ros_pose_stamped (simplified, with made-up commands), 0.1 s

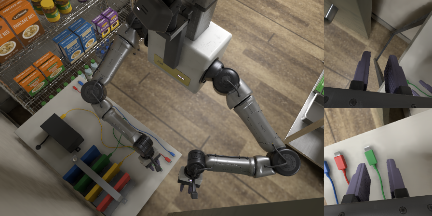R 418 186 62, 6 48 -87, 99 -13 0, 30. L 427 371 188, 45 21 -87, 43 -90 0, 26. Base. Camera 629 298 1267, -37 -21 -91, -63 78 7
right_pose: {position: {x: 0.4185, y: 0.1858, z: 0.0622}, orientation: {x: -0.727, y: -0.639, z: -0.189, w: 0.165}}
right_gripper: {position: 0.0298}
left_pose: {position: {x: 0.4268, y: 0.3707, z: 0.1884}, orientation: {x: -0.943, y: -0.211, z: -0.252, w: 0.055}}
left_gripper: {position: 0.0258}
base: {forward: 0.0000, left: 0.0000, turn_left: 0.000}

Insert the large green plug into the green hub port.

right_pose: {position: {x: 0.4184, y: 0.1908, z: 0.0563}, orientation: {x: -0.698, y: -0.674, z: -0.173, w: 0.171}}
left_pose: {position: {x: 0.4271, y: 0.3707, z: 0.1887}, orientation: {x: -0.943, y: -0.211, z: -0.252, w: 0.055}}
base: {forward: 0.0001, left: 0.0000, turn_left: 0.000}
